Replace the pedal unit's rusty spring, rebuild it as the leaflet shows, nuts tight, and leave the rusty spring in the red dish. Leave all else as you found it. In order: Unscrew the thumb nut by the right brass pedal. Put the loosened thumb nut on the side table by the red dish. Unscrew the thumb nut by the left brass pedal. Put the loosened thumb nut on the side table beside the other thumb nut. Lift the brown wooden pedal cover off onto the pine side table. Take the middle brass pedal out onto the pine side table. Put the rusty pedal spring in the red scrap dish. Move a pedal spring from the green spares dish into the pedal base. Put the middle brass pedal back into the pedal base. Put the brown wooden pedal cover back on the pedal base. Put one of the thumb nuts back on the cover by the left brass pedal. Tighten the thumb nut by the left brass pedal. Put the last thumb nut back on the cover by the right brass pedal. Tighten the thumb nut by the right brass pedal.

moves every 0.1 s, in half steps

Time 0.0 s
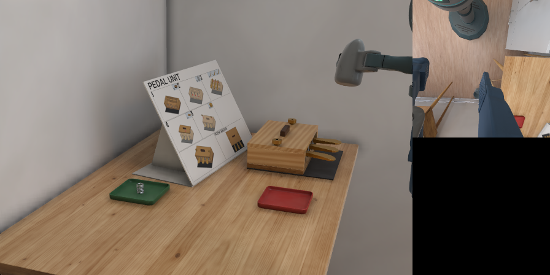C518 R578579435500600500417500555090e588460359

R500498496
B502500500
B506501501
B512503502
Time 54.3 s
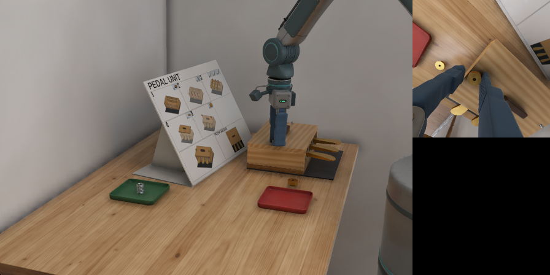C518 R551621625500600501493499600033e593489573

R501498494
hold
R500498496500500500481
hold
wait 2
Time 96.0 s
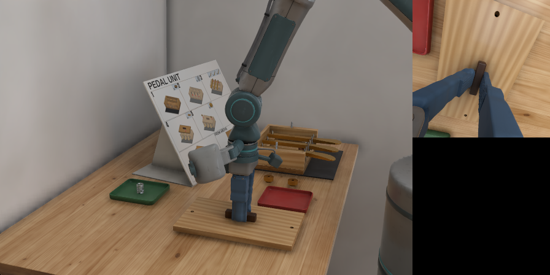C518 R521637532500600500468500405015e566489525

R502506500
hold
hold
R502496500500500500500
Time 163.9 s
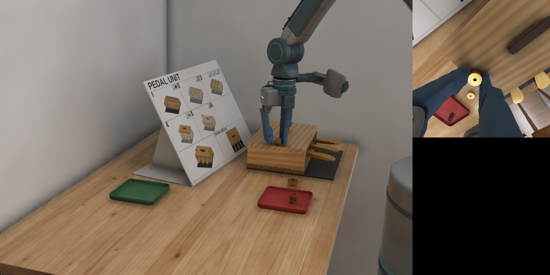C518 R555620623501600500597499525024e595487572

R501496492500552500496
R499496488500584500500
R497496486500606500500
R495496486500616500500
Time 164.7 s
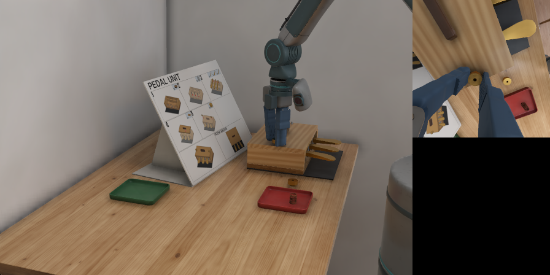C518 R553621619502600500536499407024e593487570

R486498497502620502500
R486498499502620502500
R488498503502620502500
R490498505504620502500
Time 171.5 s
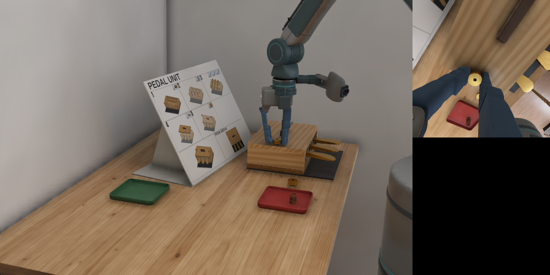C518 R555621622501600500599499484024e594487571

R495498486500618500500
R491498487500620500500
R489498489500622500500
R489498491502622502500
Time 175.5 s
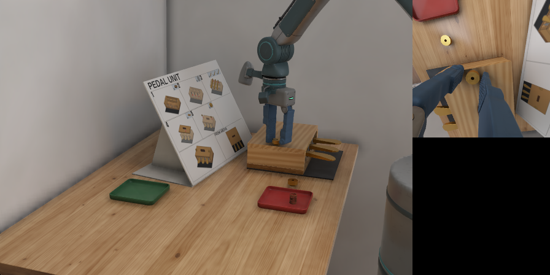C518 R548620625501600500424501565036e591490572

R494496481498380502500
R498498482498380502500
R502498480498378502500
R506498480498378502500
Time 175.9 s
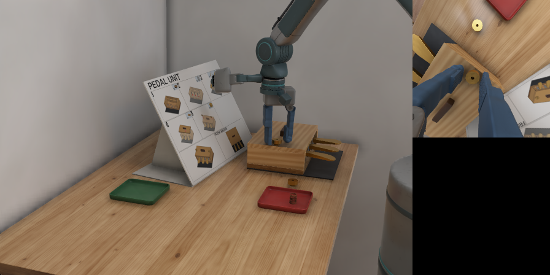C518 R547620621501600500402501481036e591489571

R510496483498380502500
R514496483498380502500
R513496487498380500500
R517498489498380500500
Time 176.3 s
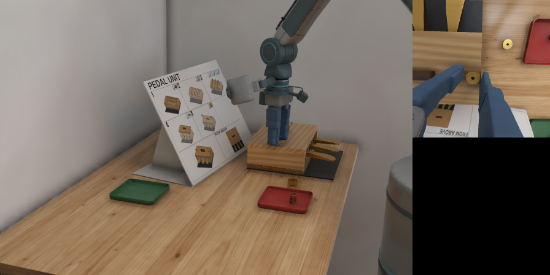C518 R550620618500600500453500412036e592487569

R517498493498380500500
R520498498498380500500
R518496502498380500500
R516496505500378500500
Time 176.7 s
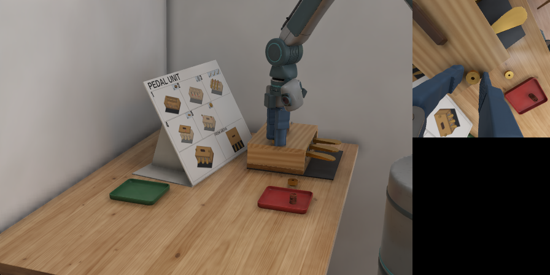C518 R553620618500600499539499408036e594486570

R515496509500378500500
R513498511500380500500
R509498513500380500500
R505498514500380498500
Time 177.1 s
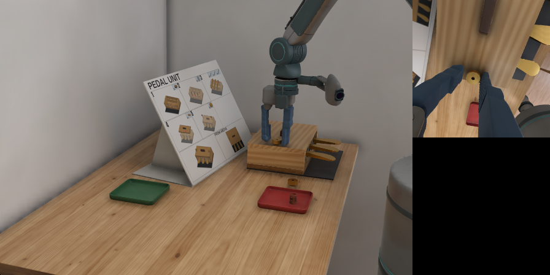C518 R555620621500600499596500473036e596486571

R501498512500398498500
R496502504500438500500
R494502499502472500477
hold
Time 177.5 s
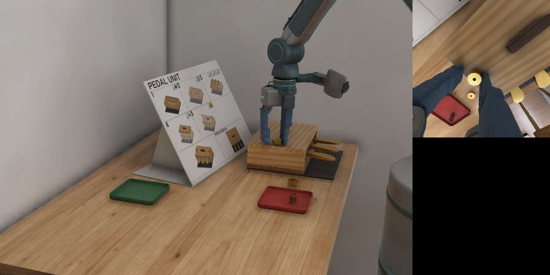C518 R555621623501600499597500524036e595487572

hold
hold
hold
hold
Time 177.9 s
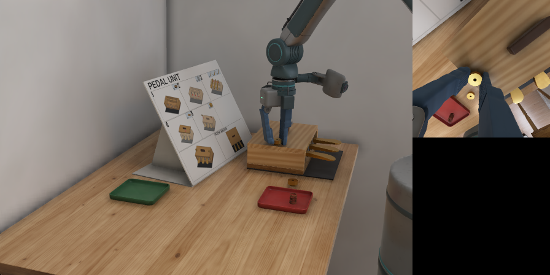C518 R555621623501600500597499525024e594487572

R500498496500512502500
R501498494500536502500
R501498490500564502500
R499498488502590500500
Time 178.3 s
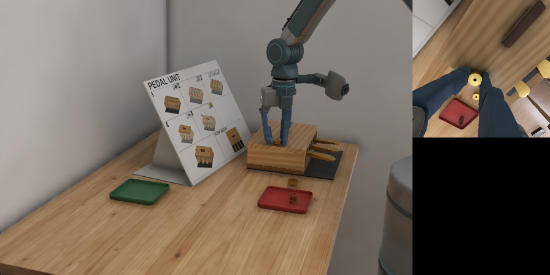C518 R555621622501600500600499499024e594487572

R497496486502608500500
R495496488500614500500
R493496487500614502500
R491496489500612502500
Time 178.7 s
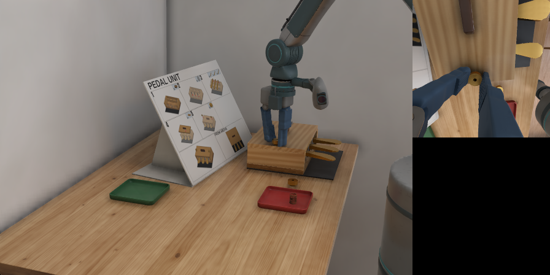C518 R554621620502600500568499427024e594487571

R489496493502612502500
R488496495502614500500
R486496497502614500500
R488496501502612502500
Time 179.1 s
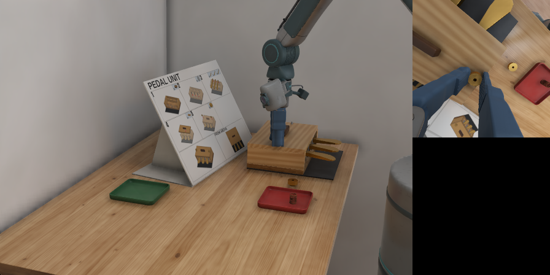C518 R552621619502600499491499400024e592487570

R488496503504612502500
R490496505504614500500
R489496507504614500500
R493498509504614500500
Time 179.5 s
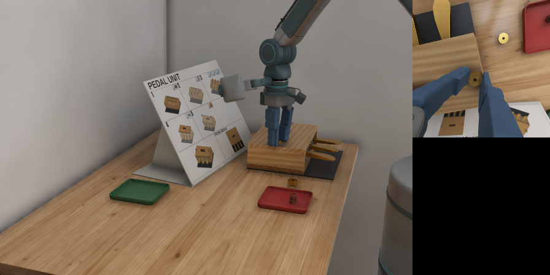C518 R549621620501600498420499440024e592488571

R495498510504614498500
R497498512504612498500
R499498510504602496500
R501498508504584496500
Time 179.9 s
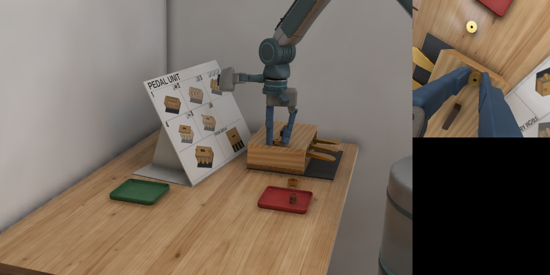C518 R549621622500600498402500517024e592489572

R503496506504568498500
R503496506502560498500
R504496504502556498500
R504496504502556498500
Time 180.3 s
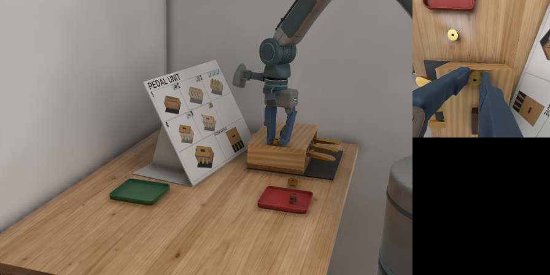C518 R549621624500600499420500560024e592490573

R506496505502556498500
R506496503502558498500
R506496503500548498500
R504496500500526498500
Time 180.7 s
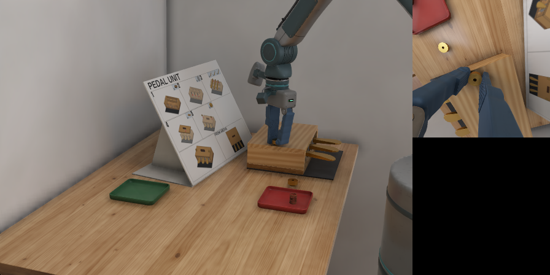C518 R550621625500600500446500584024e593490573

hold
hold
R500496500500502498510
R500496500500502498509
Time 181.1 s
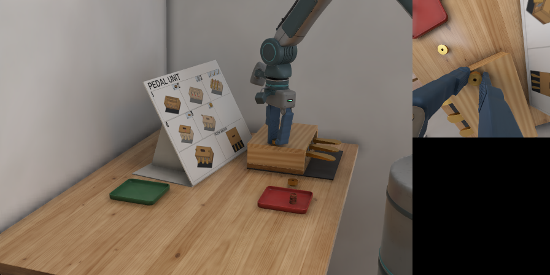C518 R550621625500600500451500587026e592490573

hold
hold
R502496496
R502482498
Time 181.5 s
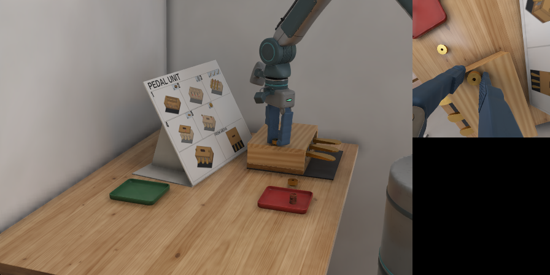C518 R550621625501600499452501588033e592490573

R500464498500496500500
R503454484500472502500
R509458463500442500500
R515474437502416500500
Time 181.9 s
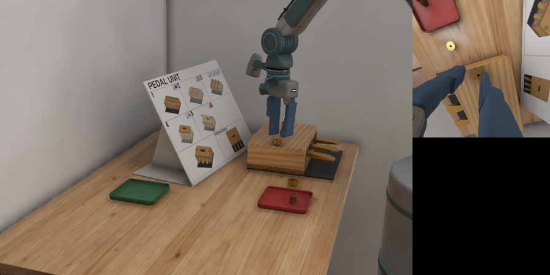C518 R551613622501600500435501576033e595484568

R519492417500402500500
R522508410500400500500
R522516414500402500500
R519528425498408500500
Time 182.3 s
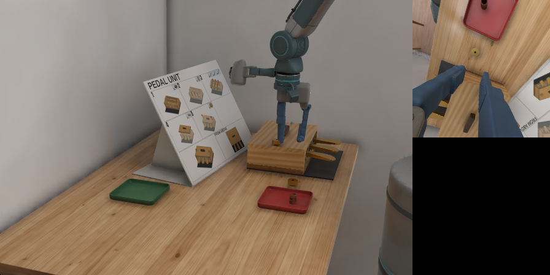C518 R555614605501600502401500513033e597477559

R515542441498414500500
R510558459498416500500
R509566471498418500500
R506556480498434500500
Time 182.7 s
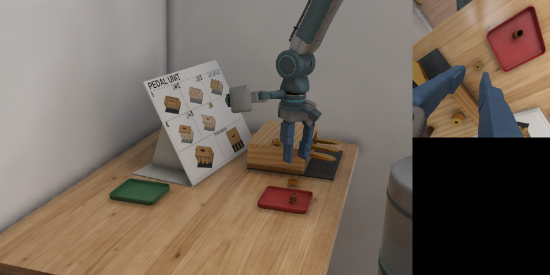C518 R557626595500600502412501452033e592481560

R505538486498456500500
R503516492500478500500
hold
hold
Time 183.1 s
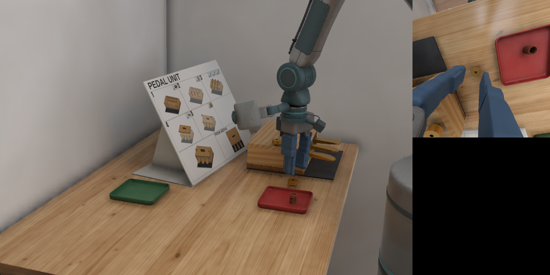C518 R558632594500600501424501435033e590483562

R500498498
R500500498
R500516498498500500500
R500534496
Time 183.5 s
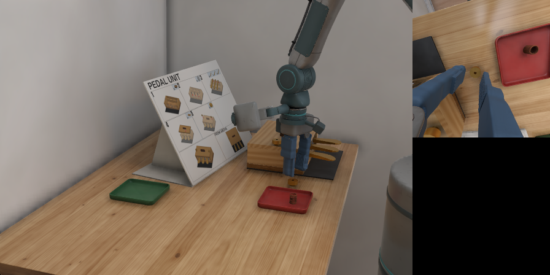C518 R557634594500600500424500435033e589484563

R500542498
R500536498
R504522498
R506508501500500502500
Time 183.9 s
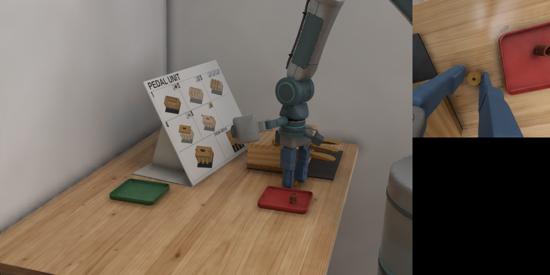C518 R558641594500600500424500435033e585490567

hold
R502498498
hold
R500498498500500500487
hold
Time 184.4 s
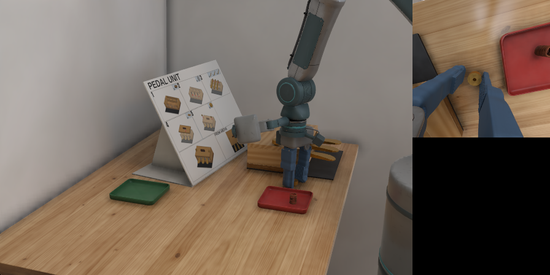C518 R558641594499600500424499435033e586490568

hold
hold
hold
hold
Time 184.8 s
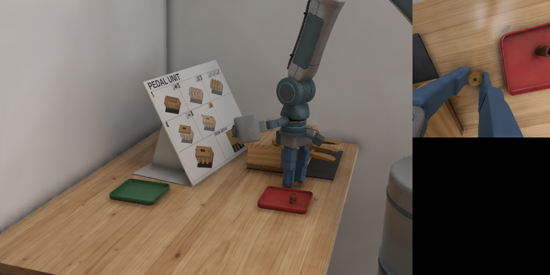C518 R558641594499600500424499435024e586490568

R502496496502500500494
hold
hold
hold
R500494500
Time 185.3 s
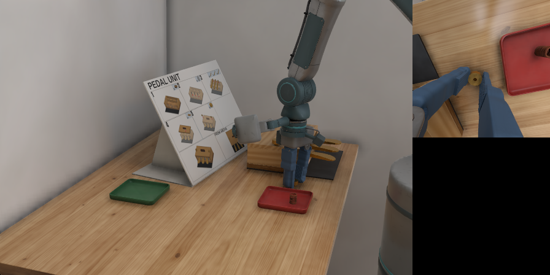C518 R558641594499600500424500435024e586490567

R500486500500496500500
R502462502500480500500
R503438506500460500500
R505414514500440500500
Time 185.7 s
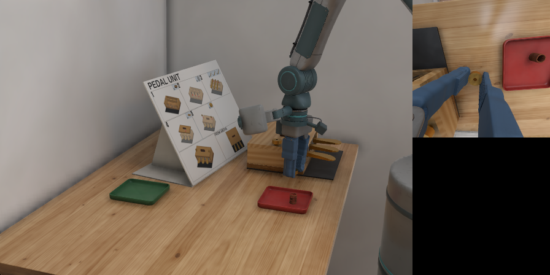C518 R558632596499600501439500421024e589485565

R508402525498430500500
R509406537498428500500
R510420547500430498500
R514446567500430498500
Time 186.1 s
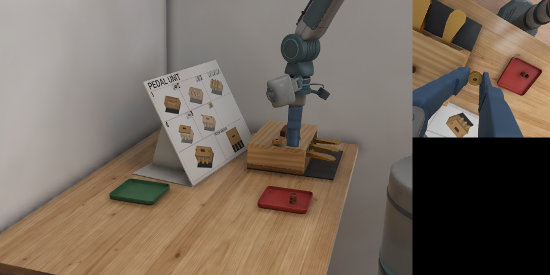C518 R560615603498600500481499402024e599476560

R519470586500428498500
R521490600500426500500
R521494604502424500500
R523496604502422500500
